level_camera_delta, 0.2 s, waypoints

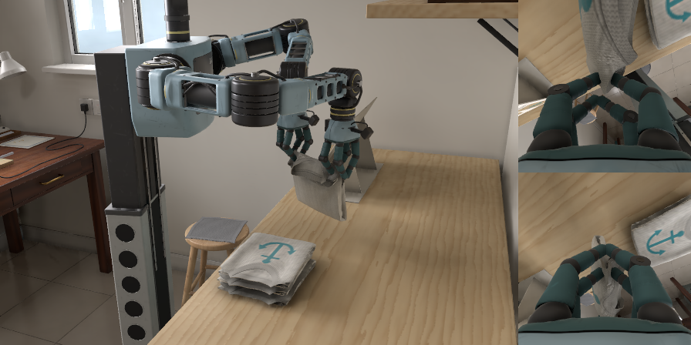R 195 434 1214, 0 100 -1, -78 0 -62, 0, tips 19 -3 132, 19 6 134, -19 14 129, -19 -7 128. L 85 435 1353, 0 100 0, -79 0 -62, 5, tips 18 12 128, 19 -10 129, -19 -14 129, -19 -5 127. Base. Camera 1483, -1 34 94, 100 2 0

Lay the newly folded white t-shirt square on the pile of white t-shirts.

R501500500500500500500t500527481i500459466m500470482r500529480 L501500500500500500495t500481489i500531480m500531482r500474479 B482447553
